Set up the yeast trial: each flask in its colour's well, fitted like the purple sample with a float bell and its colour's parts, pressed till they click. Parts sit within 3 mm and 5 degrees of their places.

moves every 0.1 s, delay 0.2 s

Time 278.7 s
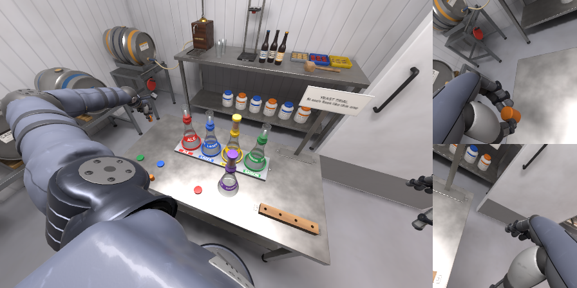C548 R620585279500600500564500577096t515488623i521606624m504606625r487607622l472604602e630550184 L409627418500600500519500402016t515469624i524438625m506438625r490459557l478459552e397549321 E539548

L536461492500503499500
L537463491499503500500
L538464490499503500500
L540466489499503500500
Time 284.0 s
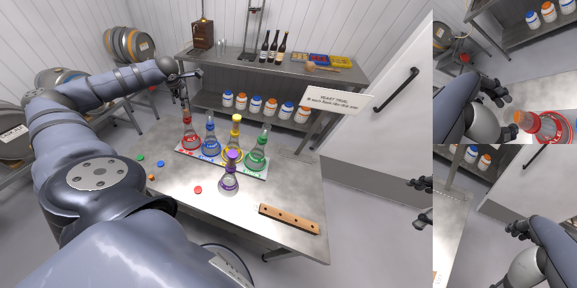C548 R620585279500600500564500577096t515488623i521606624m504606625r487607622l472604602e630550184 L466595399500600500506500400033t515477624i524429625m506429625r490460566l479461560e402551327 E539548

L500504517485500499500
L500506518484500498500e523505521
L499507517485500499500m500499500
L499506514488500499500
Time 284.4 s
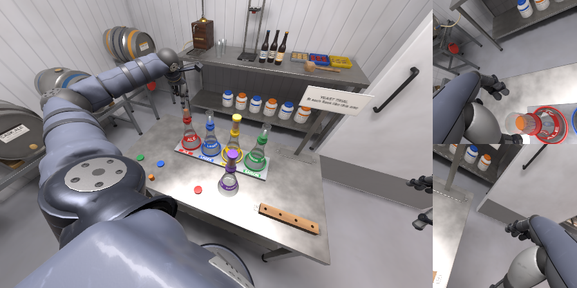C548 R620585279500600500564500577096t515488623i521606624m504606625r487607622l472604602e630550184 L465595404501599484506484402068t515494624i524411626m506411625r490460566l479461560e408555333 E539548

L500507509490500499500
L500507506
L500509502498500500500
L499511500
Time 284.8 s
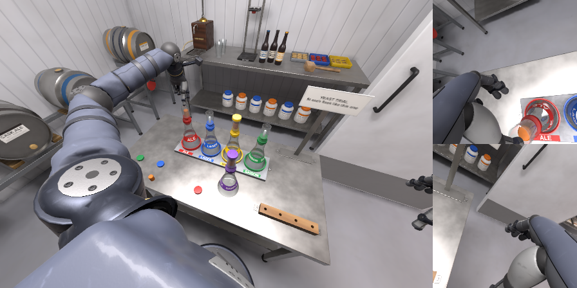C548 R620585279500600500564500577096t515488623i521606624m504606625r487607622l472604602e630550184 L465598409503593465506465407072t515497624i524410625m506410625r490460566l479461560e417556340 E539548

L499511499
L500509500
L500507500
L500505500
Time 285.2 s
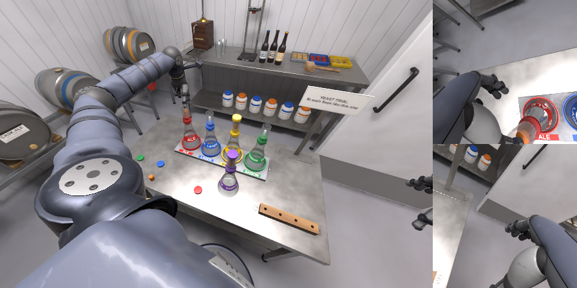C548 R620585279500600500564500577096t515488623i521606624m504606625r487607622l472604602e630550184 L465603410503593463505463407072t515497624i524410625m506410625r490460566l479461560e418558340 E539548

L500503500
L499502500
hold
L498500499
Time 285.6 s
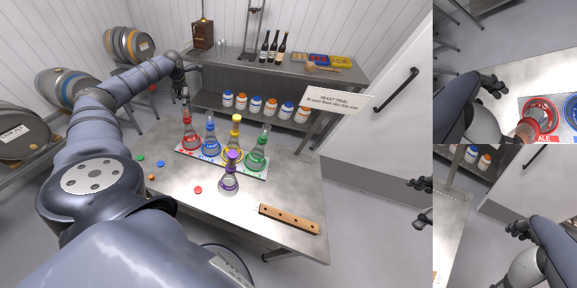C548 R620585279500600500564500577096t515488623i521606624m504606625r487607622l472604602e630550184 L465605410503593463506463407072t515497624i524410625m506410625r490460566l479461560e418558340 E539548

L498500499
L498499500
Lt500500501
L500499500
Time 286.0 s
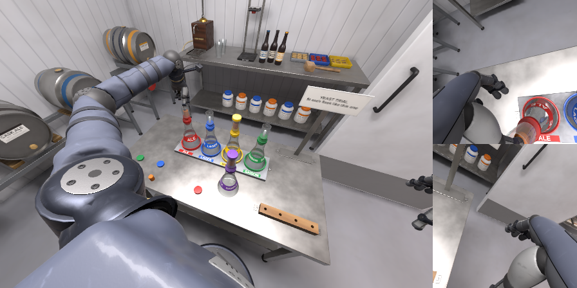C548 R620585279500600500564500577096t515488623i521606624m504606625r487607622l472604602e630550184 L464605410503593463506463407072t515497624i524410625m506410625r490460566l479461560e417558340 E539548

hold
L500499500
L500498500t500500499
hold
L500498500
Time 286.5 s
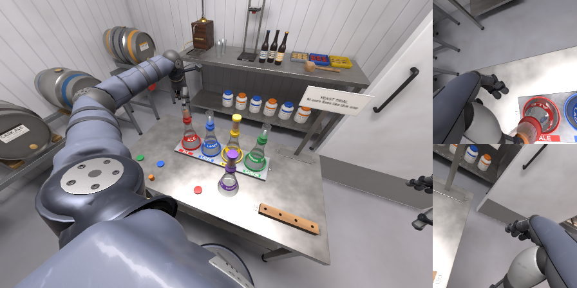C548 R620585279500600500564500577096t515488623i521606624m504606625r487607622l472604602e630550184 L464605410503593463506463407072t515497625i524410625m506410625r490460566l479461560e417558340 E539548

L500496500
L501493500
L501490500
L501488499
